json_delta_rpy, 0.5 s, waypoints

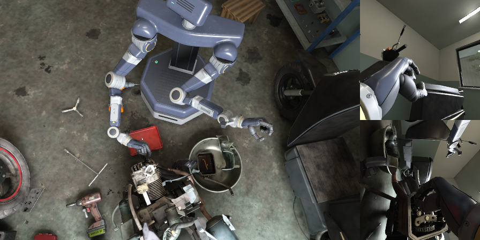R 605 -49 286, 70 57 -43, -44 82 37, 2, tips 18 39 124, 23 57 125, 5 54 123, -11 43 56, -22 42 51. L 453 483 677, 66 75 4, 41 -31 -86, 12, tips 18 -28 106, 17 -66 108, 6 -43 74, -10 -40 66, -22 -39 60. Base. Camera 881 62 1641, -38 1 -92, -24 97 11

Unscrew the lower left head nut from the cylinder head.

{"right": {"position": {"x": -1.0, "y": 1.2, "z": 0.4}, "rotation": {"roll": -53.0, "pitch": -20.2, "yaw": 39.1}, "grip": 0.00, "thumb": {"thumb_x": -3.9, "thumb_y": 14.2, "thumb_z": -5.6}, "index": {"index_x": -1.6, "index_y": -9.1, "index_z": -3.4}, "middle": {"middle_x": 0.3, "middle_y": -2.5, "middle_z": -1.5}, "ring": {"ring_x": 0.3, "ring_y": -0.4, "ring_z": -0.1}, "little": {"little_x": 0.4, "little_y": 0.0, "little_z": 0.1}}, "left": {"position": {"x": 0.1, "y": 0.2, "z": -0.2}, "thumb": {"thumb_x": -0.1, "thumb_y": 0.0, "thumb_z": -0.1}, "index": {"index_x": -0.1, "index_y": -0.1, "index_z": 0.0}, "middle": {"middle_x": 0.0, "middle_y": -0.9, "middle_z": -0.6}, "ring": {"ring_x": 0.0, "ring_y": 0.1, "ring_z": 0.0}, "little": {"little_x": -0.1, "little_y": -0.1, "little_z": 0.4}}}
